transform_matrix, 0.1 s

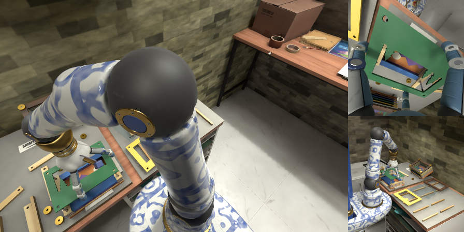R 356 186 112, 1 1 -100, -1 100 1, 142, tips 0 -87 143, 75 43 144, -85 48 136. Base. Camera 0 103 663, 50 -40 -77, -63 -78 0
matrix: -1.000 -0.014 0.008 0.356 -0.014 1.000 0.006 0.186 -0.008 0.006 -1.000 0.112; gripper: 0.142; thumb: 0.000 -0.087 0.143; index: 0.075 0.043 0.144; middle: -0.085 0.048 0.136
base: 0.000 0.000 0.000

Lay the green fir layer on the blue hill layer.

matrix: -1.000 -0.015 0.014 0.357 -0.014 1.000 0.012 0.187 -0.014 0.012 -1.000 0.110; thumb: 0.000 -0.084 0.144; index: 0.066 0.040 0.147; middle: -0.078 0.045 0.140
